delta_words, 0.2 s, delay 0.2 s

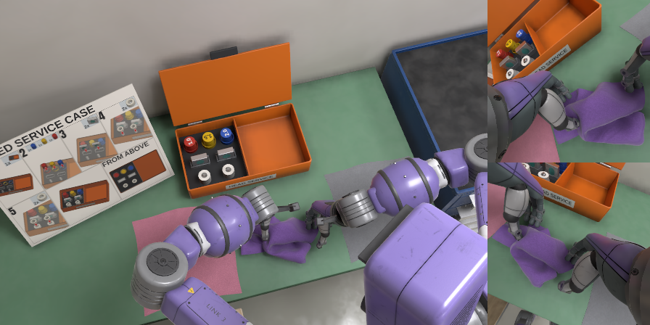R 153 1265 369, -16 88 -44, -22 41 89, 48, tips 15 15 125, 24 78 125, 6 79 125, -10 40 66. L 15 1268 390, 10 91 -40, 23 -41 -88, 48, tips 15 -15 125, 21 -78 126, 4 -78 125, -13 -79 121. Base. Camera 1300, -2 91 41, 100 3 0

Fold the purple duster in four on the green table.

R right 1 down 7 away 4 ccw 1 open 1t500500500i500500500m500500500r500500500 L left 3 down 6 away 2 tipaway 0 close 1t500500500i500500500m500500500r500500500 B500500500
